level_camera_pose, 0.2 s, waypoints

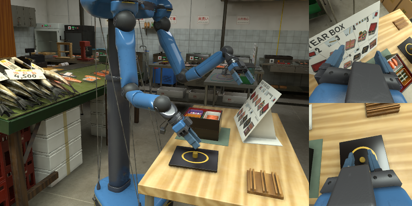R 191 447 1055, 68 71 -18, -25 0 -97, 42. L 520 247 1471, 38 69 -61, -85 0 -53, 94. Base. Camera 1345, 1 25 97, 100 -2 0
R548612514568571482475500403042 L630562618538569439415500447094 B500500500

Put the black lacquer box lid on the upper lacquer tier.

R548621514 L630562617538569438415500448094
